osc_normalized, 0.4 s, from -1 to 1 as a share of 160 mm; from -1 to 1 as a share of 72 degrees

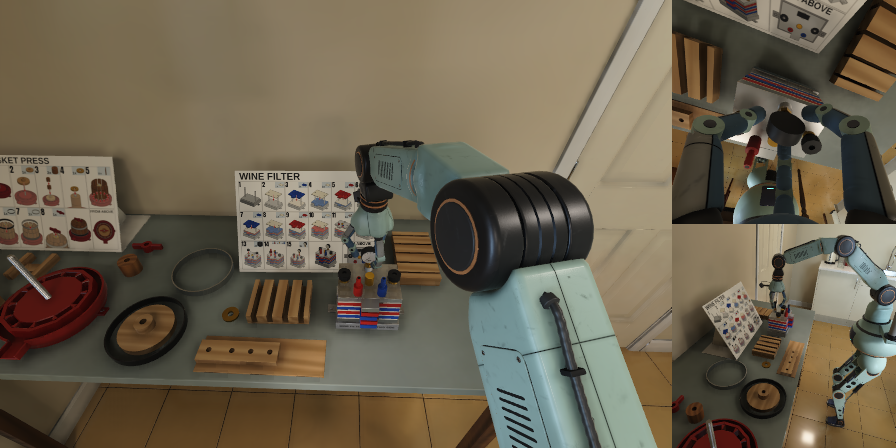R 598 145 1023, 0 0 -100, -18 -98 0, 47, tips 0 -32 146, 28 15 147, -26 15 146. Base. Head 1 40. Camera 55 212 1567, 77 2 -64, 3 -100 0

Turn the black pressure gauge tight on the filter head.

[0.000, 0.000, 0.062, 0.000, 0.000, 0.000, 0.34, 0.000, 0.000, 0.000, 0.000, 0.000, 0.000, -0.004, 0.000, 0.006, 0.000, 0.000, 0.000, 0.000, 0.000]
